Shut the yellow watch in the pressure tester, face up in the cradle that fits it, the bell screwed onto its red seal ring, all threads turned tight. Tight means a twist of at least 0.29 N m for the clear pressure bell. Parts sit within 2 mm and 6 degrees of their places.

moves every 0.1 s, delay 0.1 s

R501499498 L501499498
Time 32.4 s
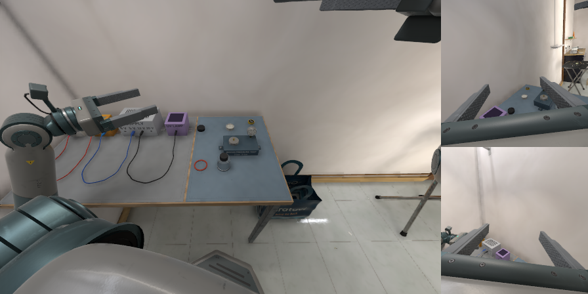C547 R530504332437507577578510562128e627562294 L439562358574507567567500426128e368629271

R498502499
R494508500499499498500
R486520502497498496500
R478533505495498494497 L500499499
R472546507493497491500
R468555508492496490493
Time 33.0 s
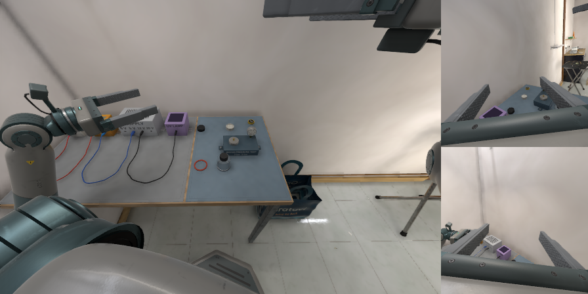C547 R527509333436512576577509563125e625563295 L439562358574507567567500426128e368629272

R467561508491496489500
R467563508491496489492
R468565508490496488500
R469566507490495488493
R470566507490495488500
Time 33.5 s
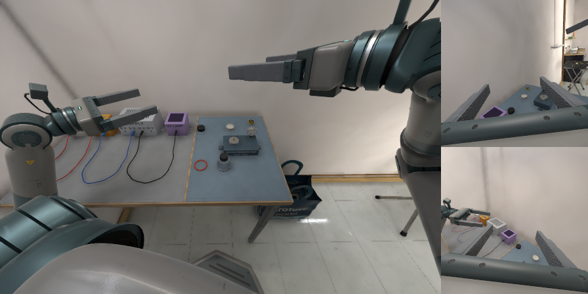C547 R513534337435530570575506566110e618571300 L439562358574507567567500426128e368629271

R470566507491495488493
R471566507491496488500
R472566506491496488493
R473566506491496489500
R473566506491496489493
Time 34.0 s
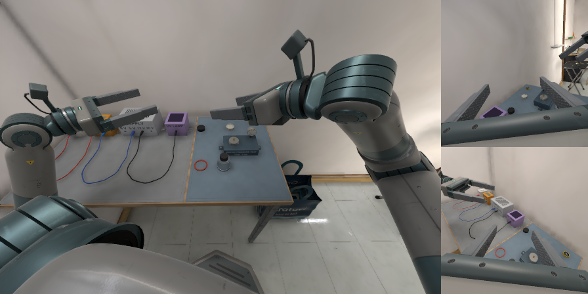C547 R501561341438550561571502571089e609580304 L439562358574507567567500426128e368628271

R474566506491496489500
R474566506490496488500
R474566506491496488500
R474567506491495488500
R475567506491495489500
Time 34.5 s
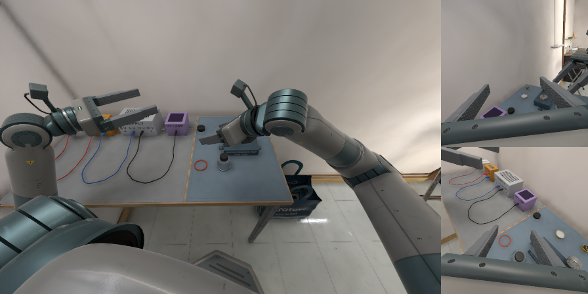C547 R489589344444567550567500574082e598589306 L440562358574507567567500426128e368628271

R476566506491496489497e473514505
R476563505491496489497
R478559505492497490500
R482550504493497492500
R487537503495498494500
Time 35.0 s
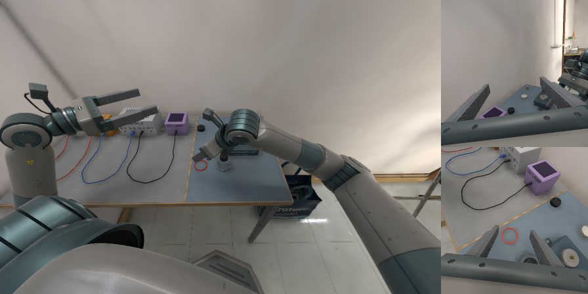C547 R479616347453580537562500578079e587595308 L440562357574507567567500426128e368628271

R493522501
R496510500499499498500
hold
R500500499
hold
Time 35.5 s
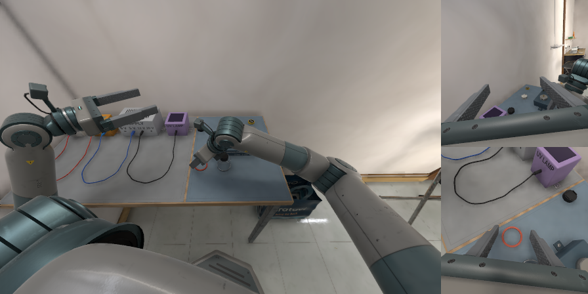C547 R475626348457585532560500580079e582597308 L440562357574507567567500426128e369628271

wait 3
R501498498
hold
R501498498
hold
hold
R500500498
R500502498
R499506498
R499510498
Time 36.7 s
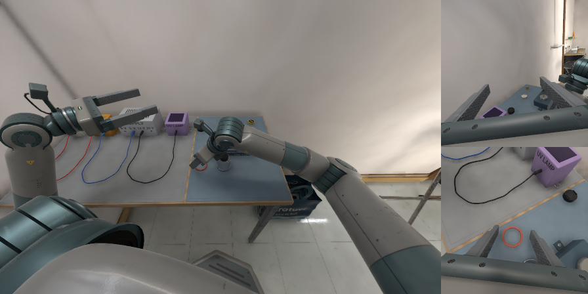C547 R475626347458585532560500580079e582597308 L440562357574507567567500426128e369628271

R499512498
R500513498
R500511498
R501508499
hold
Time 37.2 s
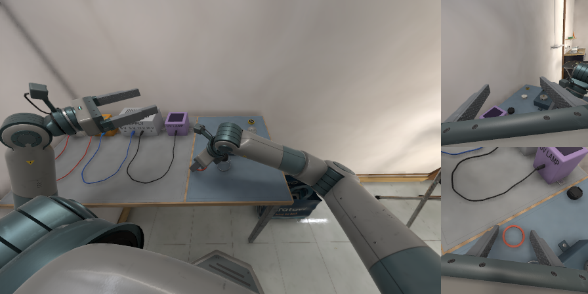C547 R475631347458585532560500580079e582600307 L440562357574507567567500426128e369628271

hold
hold
R500499498500500500472
hold
hold
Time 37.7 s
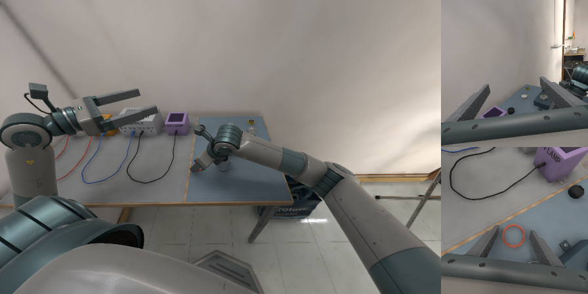C547 R475632347458585532560500580067e582601306 L440562357574507567567500426128e369628271

hold
hold
R500499499501500500492
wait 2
R501499499500500500500
hold
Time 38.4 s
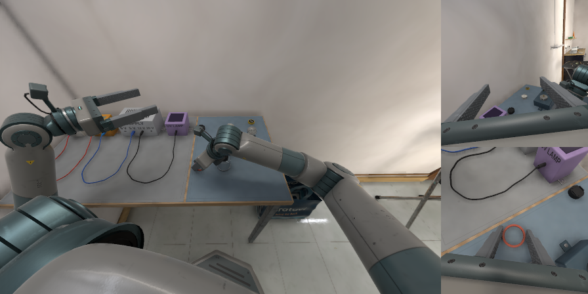C547 R475632347458585532560500580058e582601307 L440562357574507567567500426128e369628271

hold
R502493500500501500500
R504485502500502500500
R510470505500504500500
R516459510500506500500
R526452516500507500500
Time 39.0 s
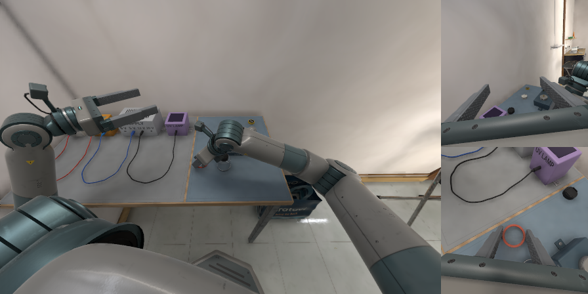C547 R477627348459585533563500578058e583599307 L440562357574507567567500426128e369628271

R534451522500508500500
R543456528500509500500
R549465532500509500500
R554477536501510500500
R555489537501509500500
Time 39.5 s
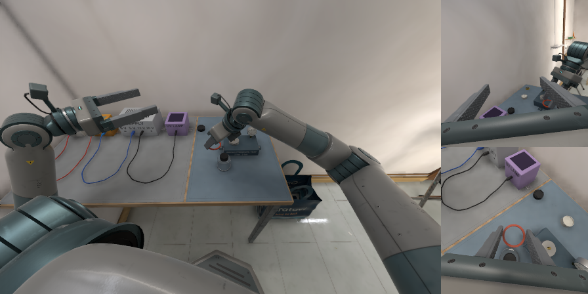C547 R492610359463585538571500570058e590587310 L440562357574507567567500426128e369628271

R553503535501509500500
R547514531500508500500
R535519522500507500500
R523517514
R512511507501503499500
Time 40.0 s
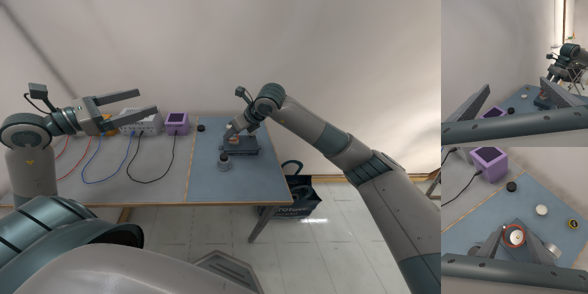C547 R510613372467585542579500562058e601586305 L440562357574507567567500426128e368628271

hold
hold
hold
hold
R501503499
R500506498
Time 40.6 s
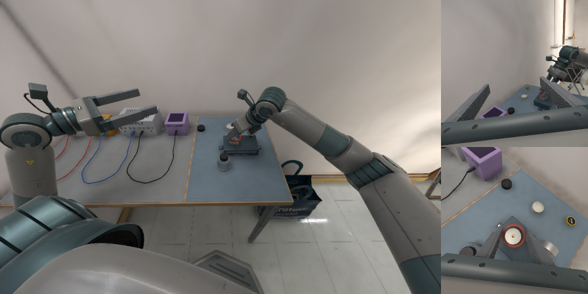C547 R512615373469585543580499560058e602588304 L440562357574507567567500426128e368628271

R500510498
R500512498
R500513499
R500512499
R501510499
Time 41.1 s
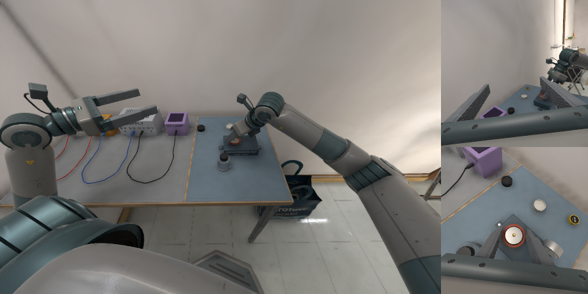C547 R512619373469585543580499560058e602590303 L440562357574507567567500426128e368628271

R501508499
hold
hold
hold
hold
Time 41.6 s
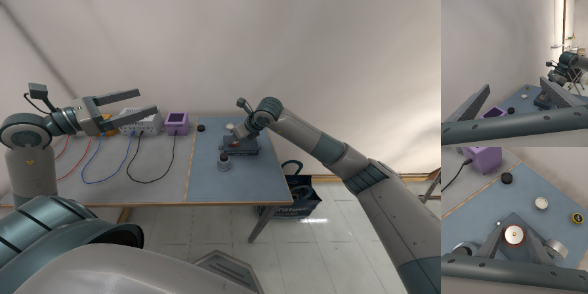C547 R512622373468585543580499560058e602592303 L440562357574507567567500426128e368628271

R500499499500500500516
hold
hold
R501499499
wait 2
R501492499
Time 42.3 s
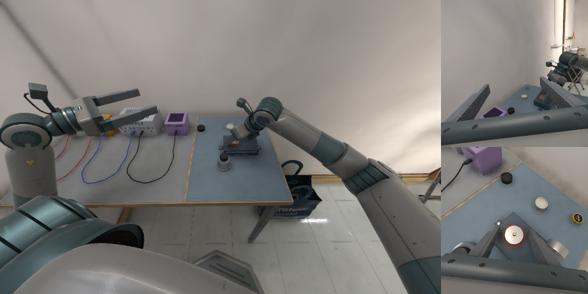C547 R512622373469585543580499560074e602592303 L440562357574507567567500426128e368628271

R500484501500500501497
R500471510501501501497
R499464521501501501496
R498468538501501501500
R497479553501501501495
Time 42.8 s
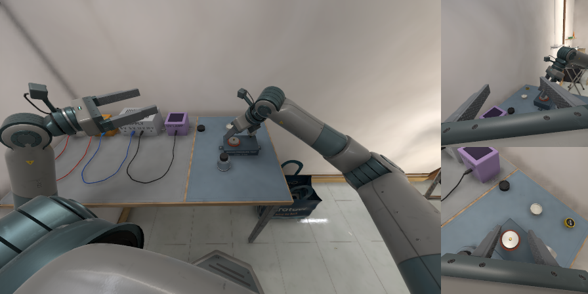C547 R512614378468584544580500560067e601588305 L440562357574507567567500426128e368628271

R497497562502502502500
R498512564
R498524559
R499530550503501501500
R499529536
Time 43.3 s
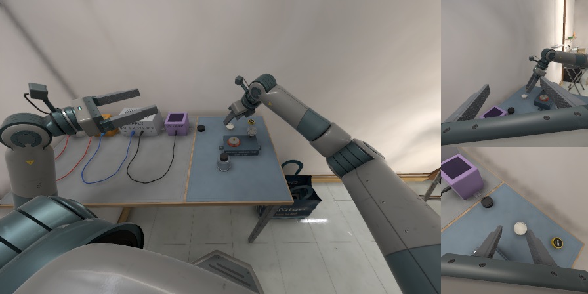C547 R511616402467583544581501559062e590582311 L440562357574507567567500426128e368628271

R500524523502501501500
R500515511
R501507504
hold
hold
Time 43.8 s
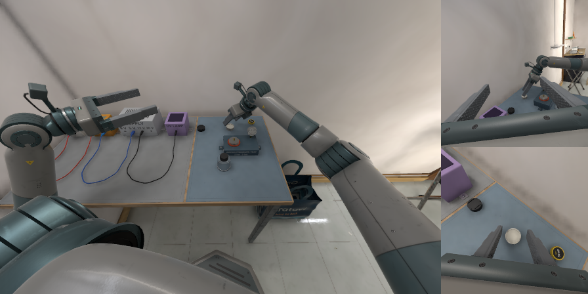C547 R510623410467582546582501558062e583584312 L440562357574507567567500426128e368628271

hold
R500503499
R500507499501501500500
R499514498
R499518498
R500518499
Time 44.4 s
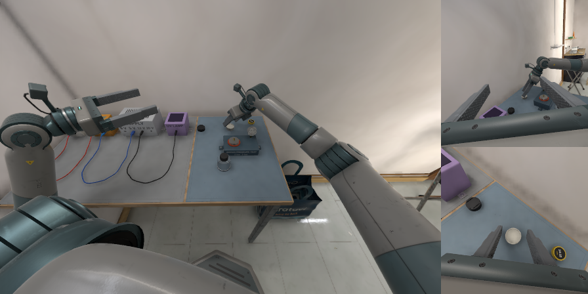C547 R510626410467582547582500557062e583586312 L440562357574507567567500426128e368628271

R501514499
R500508499501500500500
hold
hold
R501499499500500500475
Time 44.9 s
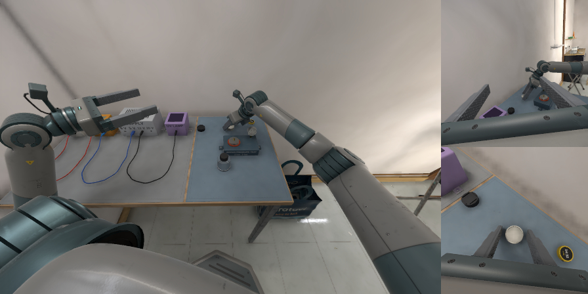C547 R510632410467582547582500557062e583589311 L440562357574507567567500426128e368628271

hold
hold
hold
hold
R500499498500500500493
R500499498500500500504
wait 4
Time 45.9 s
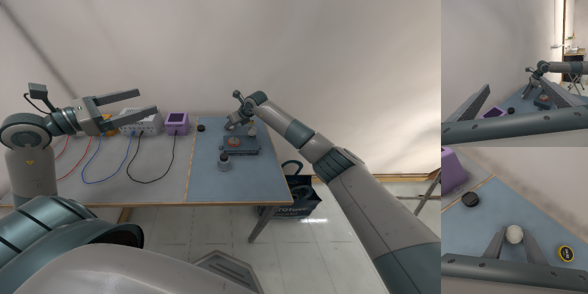C547 R510632410467582547582500557043e583589311 L440562357574507567567500426128e368628271

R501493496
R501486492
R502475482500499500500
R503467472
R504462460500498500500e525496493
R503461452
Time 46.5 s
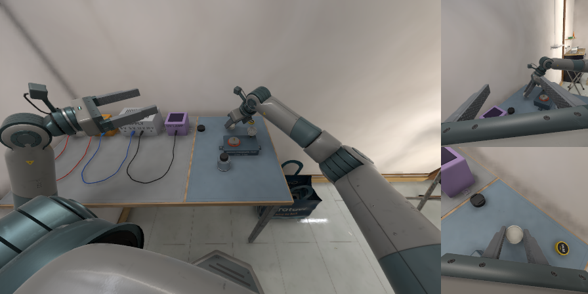C547 R514624407468582548583499556043e589587312 L443562361575507566566500425128e370628276

R504464446500498500500
R504470442
R504479442499498500500
R504489445499498500500
R503500456
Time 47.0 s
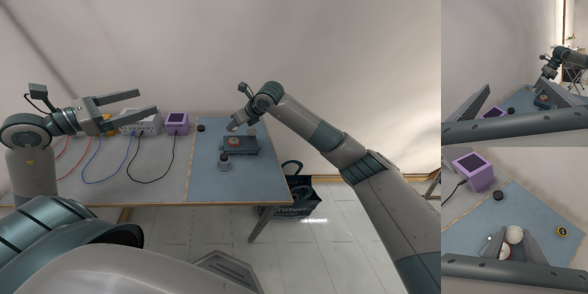C547 R512612383466581547581499559043e599587306 L440562357574507567567500426128e369629271

R502506469
R501507482
hold
hold
hold
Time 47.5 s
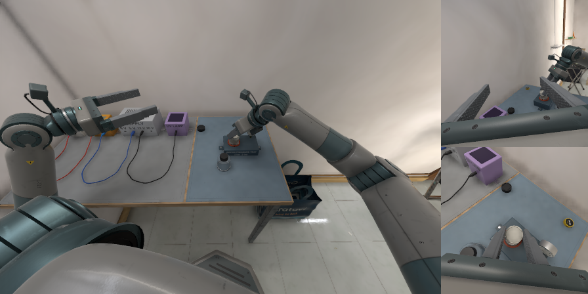C547 R512613373466582546580499560043e604590303 L440562357574507567567500426128e368629271

hold
R500502499
R500505499
R500507499
R500508499
R500508499
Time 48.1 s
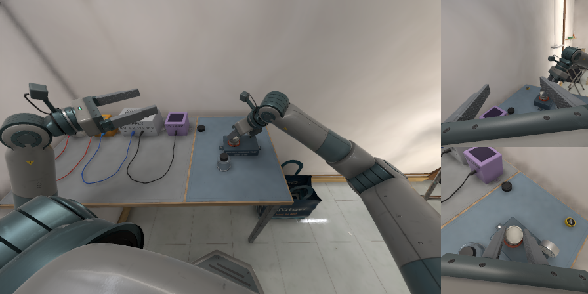C547 R512615373466582546580500560043e604591302 L440562357574507567567500426128e368629271

R500507499
R500506499
R500504499
hold
hold
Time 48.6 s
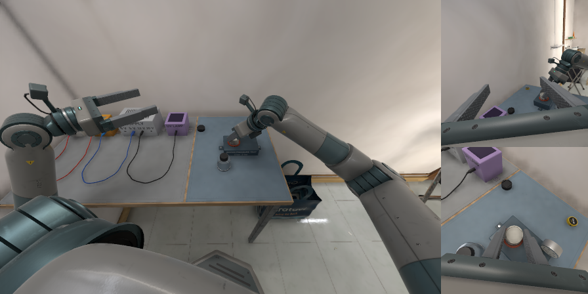C547 R512618373465581547580500560043e604593302 L440562357574507567567500426128e368629271

hold
R500499499500500500500
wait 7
R500499499500500500517
hold
hold
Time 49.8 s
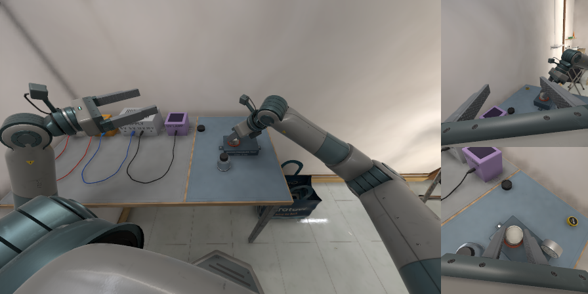C547 R512618373465582546580500560048e604593302 L440562357574507567567500426128e368629271

hold
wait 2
R502494500
R504489504
R509477512500502500500
R514468521500503500500
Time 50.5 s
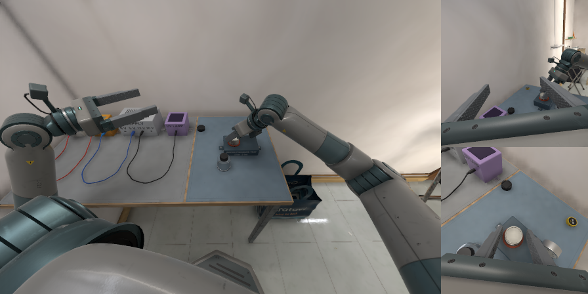C547 R512617374465582546580500560060e604592302 L440562357574507567567500426128e368629271

R521467533500504500500
R526474543500505500497
R531487551500506500500
R533499555500506500500
R534511555501506500500
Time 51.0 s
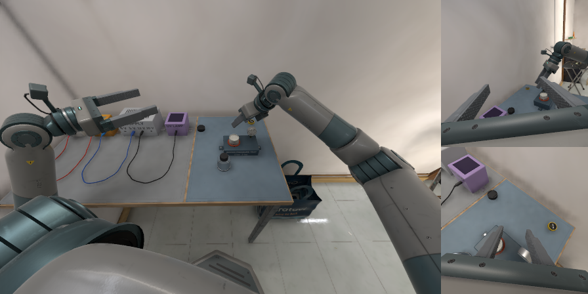C547 R520606388468582547583500556057e603583306 L440562357574507567567500426128e369629271

R533519554501505500500
R532526552501505500500
R531530550501505500500
R529532546501506500500
R526532540501505499500
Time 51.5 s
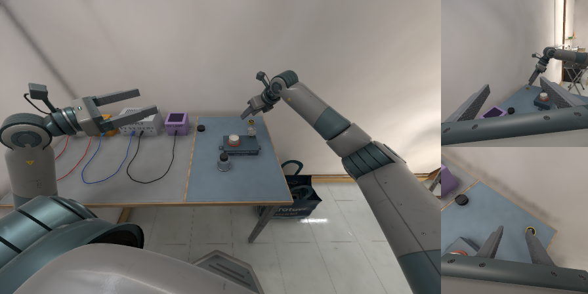C547 R533614411471582549587501550057e598581308 L440562357574507567567500426128e368629271

R520527531501504499500
R514521521501503499500
R508512511
hold
hold
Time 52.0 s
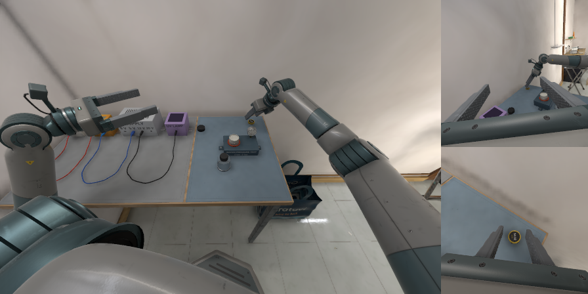C547 R545624425475582551590500544057e593581312 L442562361575507566566500425128e370628276

hold
hold
R500502498
R500505498
R500511498500501501500
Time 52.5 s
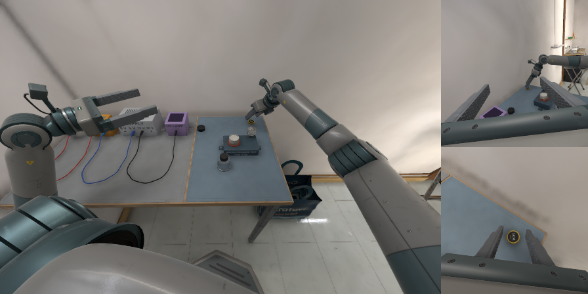C547 R541625424475582551589500545057e591582311 L440562357574507567567500426128e368629271

R500514499
R501514499
R501511499
hold
hold
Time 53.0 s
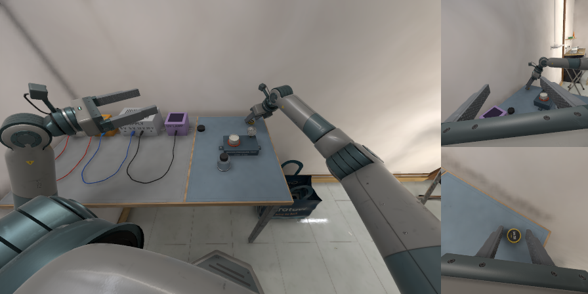C547 R541631424474582551590501544057e590585310 L440562357574507567567500426128e368629271

hold
R500499498500500500473
hold
hold
hold
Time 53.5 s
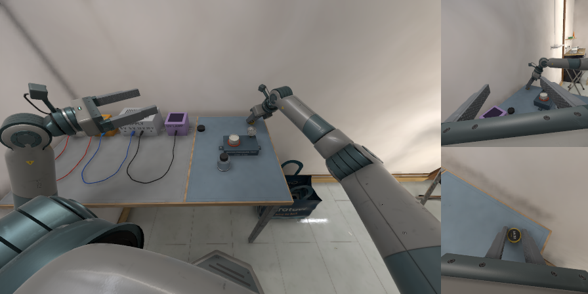C547 R541631423474582551590500544036e590585310 L440562357574507567567500426128e368629271

hold
R501499499500500500493
R501499499500500500504
hold
R500499499
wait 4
R499493496
R497485492500499500500
R493471485500498500500
R488461477500497500500
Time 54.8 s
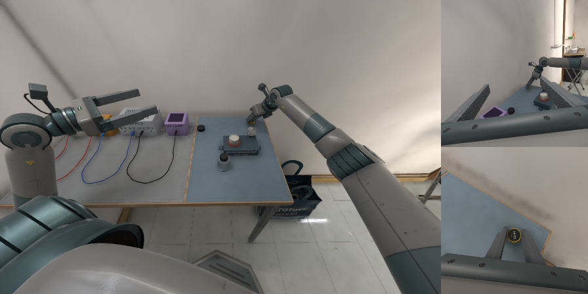C547 R544628424475582552590500543036e593584311 L442562361575507566566500425128e370628276

R482453467500496500500
R477451459500495500500e517490496
R474453453500494500500e516493495
R471458448500494500500
R470464444499494500500
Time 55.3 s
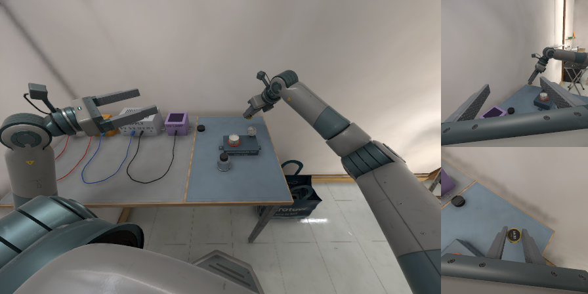C547 R532611408472582550587500549036e598581308 L439562357574507567567500426128e368629271

R467471441499494500500
R466481439499494500500
R465493439499494501500
R468509443499494501500
R473521451499494501500
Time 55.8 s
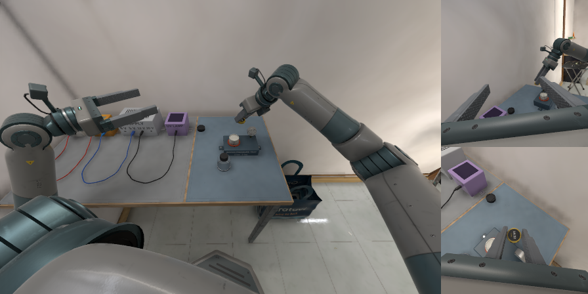C547 R519602385468582548583500556036e603580306 L440562357574507567567500426128e368629271

R481526465
R488523478500497500500
R494514488
R497507494
hold
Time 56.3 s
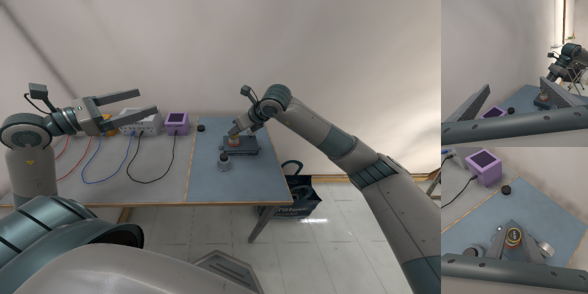C547 R512611374465582546580500560036e604588304 L440562357574507567567500426128e368628271

R500500498
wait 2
R501501499
R501503499
R501505499
R501506498
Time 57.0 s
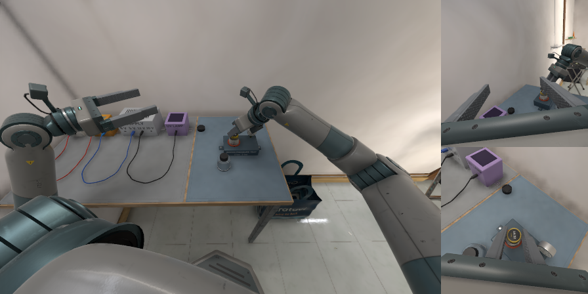C547 R512612373465582546580500560036e604588303 L440562357574507567567500426128e368629271

R501506498
R501505498
hold
hold
hold
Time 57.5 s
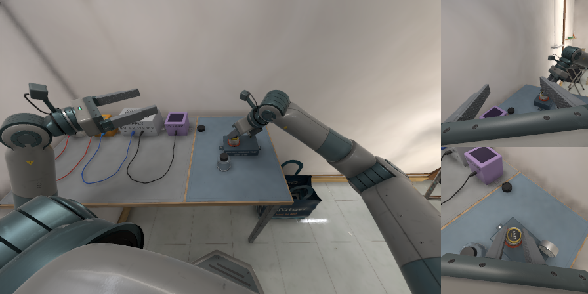C547 R512614373465582546580500560036e604590303 L440562357574507567567500426128e368629271

R500500499500500500517
hold
R500499499
hold
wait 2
R500497497499498499500
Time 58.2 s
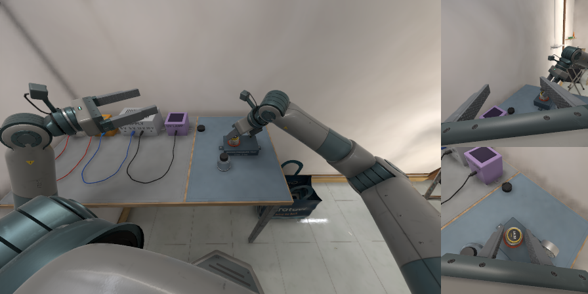C547 R512614373465582546580500560053e604590303 L440562357574507567567500426128e368629271

R500494496498496497500
R498490491497492494500
R496487487495488492500
R494486481494485490500
R493487478493483488500
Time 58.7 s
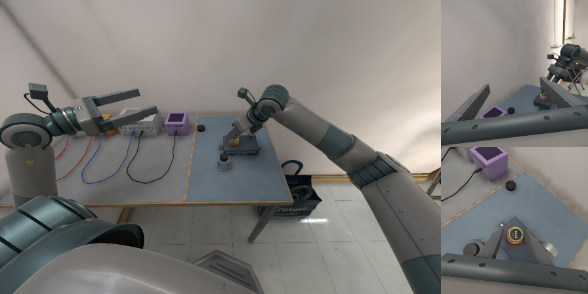C547 R511612371466585541575498566053e603586305 L440562357574507567567500426128e368629271

R492489475492482487500
R491491474492481487500
R491494473492481487500
R491496473492481487500
R491498473492482487500
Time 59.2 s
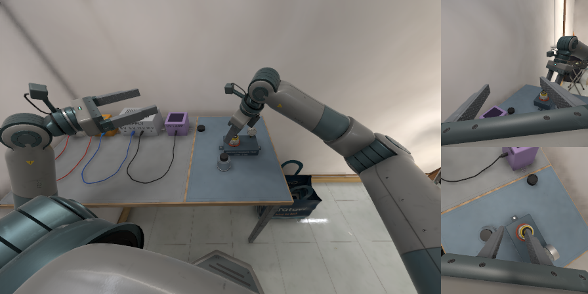C547 R508608362474594524555494583053e597574310 L440562357574507567567500426128e369629271

R491500473492482487500e477475512
R490502472492481487500e478471511
R491503473492481487500e479467510
R492505475493482488500e478471509
R493507478493484489500e477475508
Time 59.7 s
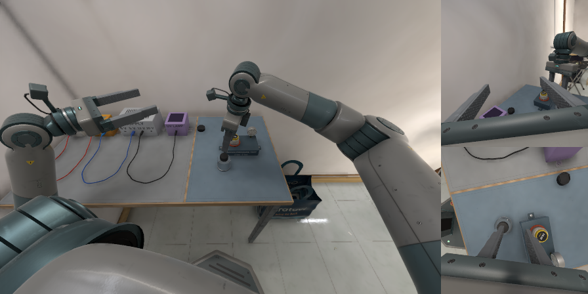C547 R504609351488599508530496595053e588564315 L440562357574507567567500426128e369629271

R495507483494488491500e481479506
R497506488496491494500e486482505
R499503492498495496500e492489502
hold
hold
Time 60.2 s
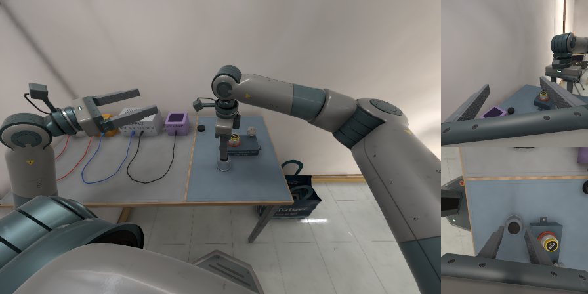C547 R502611345500600500513500599053e582555317 L440562357574507567567500426128e369628271

hold
R500499499
hold
R500501499
R500504499
R500510499
R500516499
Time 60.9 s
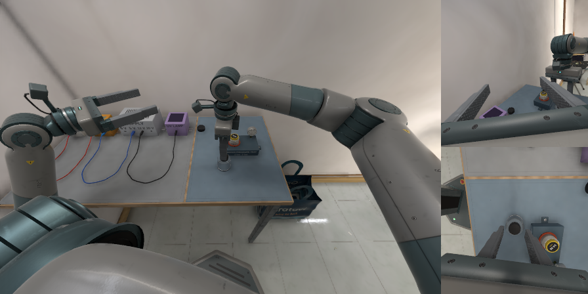C547 R502612345500600500513500599053e582555317 L440562357574507567567500426128e369628271

R500518499
R500516499
R500511499501501501500
R500506499
hold
